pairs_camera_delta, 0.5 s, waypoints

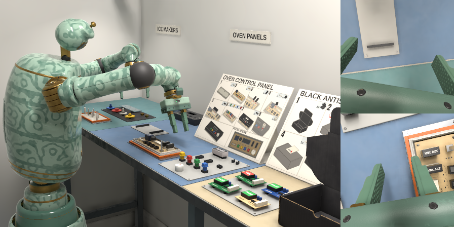R 41 61 1780, 21 97 -13, -85 12 -51, 40. L -163 -82 2105, 10 98 -18, -97 6 -23, 110. Base. Camera 556, 0 -97 -23

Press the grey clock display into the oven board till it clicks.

R: position x=+139 y=+33 z=-80 rotation rx=+0.1 ry=+0.2 rz=-0.5 | L: position x=+0 y=+0 z=+0 | base forward=+0 left=+0 turn_left=+0.0
